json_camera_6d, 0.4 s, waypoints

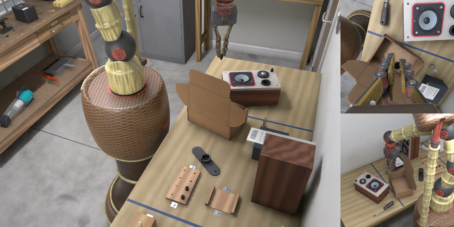R 208 -254 1215, 5 76 65, 100 -1 -7, 8. Base. Camera 935, -7 -75 -66
{"arm": {"position": [0.208, -0.254, 1.215], "rotation": [0.043, -0.652, 0.757, 0.998, -0.011, -0.066], "gripper": 0.008}, "base": [0.000, 0.000, 0.000]}

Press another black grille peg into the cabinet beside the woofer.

{"arm": {"position": [0.248, -0.249, 1.361], "rotation": [-0.254, -0.622, 0.740, 0.965, -0.210, 0.155], "gripper": 0.006}, "base": [0.000, 0.000, 0.000]}
